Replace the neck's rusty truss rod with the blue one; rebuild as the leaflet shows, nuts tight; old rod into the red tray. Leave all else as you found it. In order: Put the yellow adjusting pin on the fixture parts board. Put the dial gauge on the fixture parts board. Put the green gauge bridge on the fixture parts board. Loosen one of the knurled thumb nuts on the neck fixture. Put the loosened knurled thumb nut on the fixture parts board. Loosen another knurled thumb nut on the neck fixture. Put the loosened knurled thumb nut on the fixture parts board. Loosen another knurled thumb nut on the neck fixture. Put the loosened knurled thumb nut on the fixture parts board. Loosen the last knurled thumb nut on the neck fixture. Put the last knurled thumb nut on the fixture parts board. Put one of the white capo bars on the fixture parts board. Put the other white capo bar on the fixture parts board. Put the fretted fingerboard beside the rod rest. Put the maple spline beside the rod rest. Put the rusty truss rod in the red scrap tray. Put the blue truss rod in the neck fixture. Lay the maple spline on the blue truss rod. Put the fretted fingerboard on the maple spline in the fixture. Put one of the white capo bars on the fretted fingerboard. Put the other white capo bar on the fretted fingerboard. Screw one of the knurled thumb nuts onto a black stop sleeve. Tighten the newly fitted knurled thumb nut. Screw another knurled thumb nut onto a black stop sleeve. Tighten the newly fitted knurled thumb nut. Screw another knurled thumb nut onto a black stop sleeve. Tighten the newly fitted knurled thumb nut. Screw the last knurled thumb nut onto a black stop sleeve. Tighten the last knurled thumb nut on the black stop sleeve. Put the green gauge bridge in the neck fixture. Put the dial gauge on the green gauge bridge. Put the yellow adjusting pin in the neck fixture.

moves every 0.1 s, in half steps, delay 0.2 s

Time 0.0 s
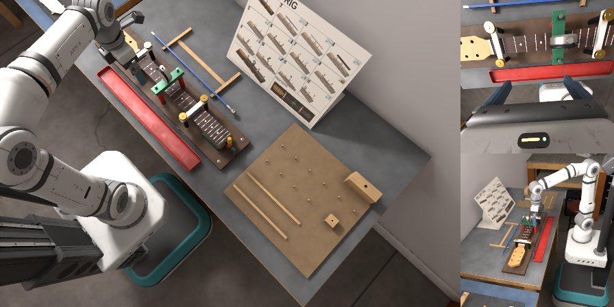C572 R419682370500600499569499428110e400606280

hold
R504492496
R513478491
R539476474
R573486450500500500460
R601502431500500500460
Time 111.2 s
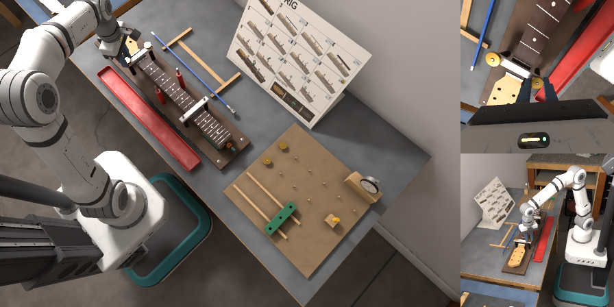C572 R405704394500600499494499400025e401611308

R502500502500372500500
R500500502500372500500
R500500502502374500500
R500500502502374500500
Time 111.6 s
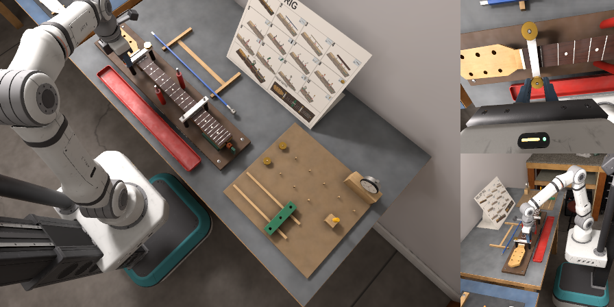C572 R405704394500600499574499433025e401611308

R500500502500374500500
R500500502500372500500
R500500502500372500500
R500500502500374500500
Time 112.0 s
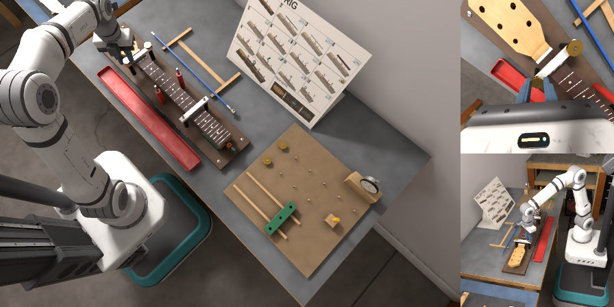C572 R405704394500600499599500516025e401611308

R500500502500374500500
R498500502500374500500
R498500502500374500500
R498500502500374500500
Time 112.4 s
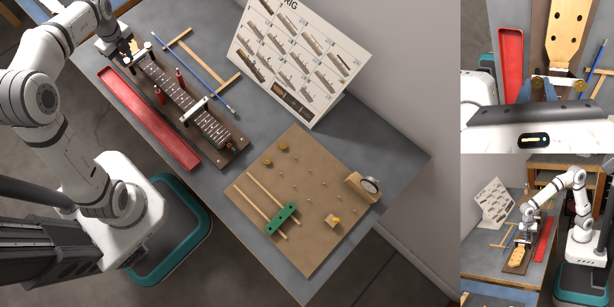C572 R405704394500600499549500587025e401611308

R498500502500372500500
R498500500500372500500
R498500500500374500500
R498500500500374500500
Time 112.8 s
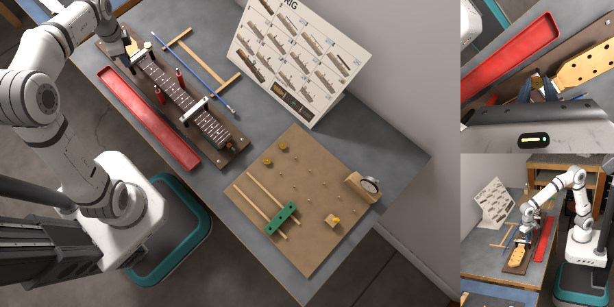C572 R405704394500600500462501593025e401611308

R498500500500382500500
R500500500500422500500
hold
hold
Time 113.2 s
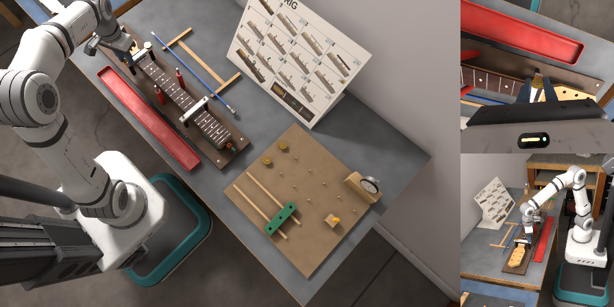C572 R405704394500600500406500533025e401611308

R500500500500500500500
R500500500500500500510
R500500500500498500507
R500500500500504500500
R500500500500546500500
R500500500500594500500
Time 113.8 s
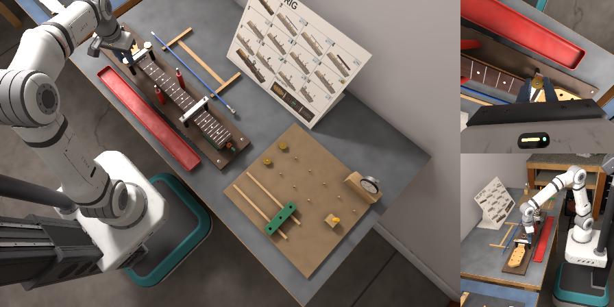C572 R405704394500600500404500527027e401611308

R500500500500622500500
R500500500500626500500
R500498500500626500500
R500498500500626500500
